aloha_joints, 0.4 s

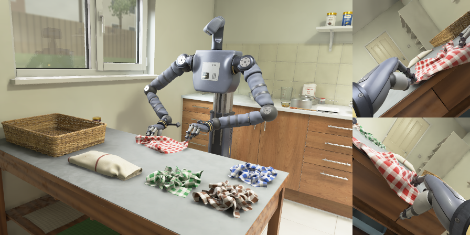R joints 21 50 -83 104 -60 -56 117, 454 -185 -19, 60 9 -80, 79 11 61, 90, tips 15 -6 125, 23 99 125, 6 99 125, -10 40 66, -21 39 60. L joints 24 38 -87 109 -61 -64 103, 443 55 40, 68 -18 -71, -69 18 -70, 0, tips 12 -45 122, 22 -42 123, 7 -53 128, -10 -43 56, -22 -42 51. Torso joints 755. Base. Camera 1664 813 463, -81 -55 -21, -57 82 4
[0.418, 0.656, -1.517, 1.906, -1.068, -1.113, 1.803, 0.00, 0.012, -0.045, 0.122, 0.022, -0.042, 0.123, 0.007, -0.053, 0.128, -0.010, -0.043, 0.056, -0.022, -0.042, 0.051, 0.367, 0.877, -1.453, 1.812, -1.048, -0.983, 2.039, 0.93, 0.015, -0.006, 0.125, 0.023, 0.099, 0.125, 0.006, 0.099, 0.125, -0.010, 0.040, 0.066, -0.021, 0.039, 0.060, 0.755, 0.000, 0.000, 0.000]

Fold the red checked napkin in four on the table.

[0.420, 0.655, -1.516, 1.904, -1.065, -1.111, 1.802, 0.00, 0.020, -0.078, 0.102, 0.017, -0.029, 0.115, 0.003, -0.028, 0.113, -0.010, -0.043, 0.056, -0.021, -0.042, 0.051, 0.383, 0.866, -1.445, 1.793, -1.016, -0.958, 2.027, 0.92, 0.015, -0.006, 0.125, 0.024, 0.097, 0.125, 0.006, 0.099, 0.126, -0.010, 0.040, 0.066, -0.021, 0.039, 0.060, 0.754, 0.000, 0.000, 0.000]
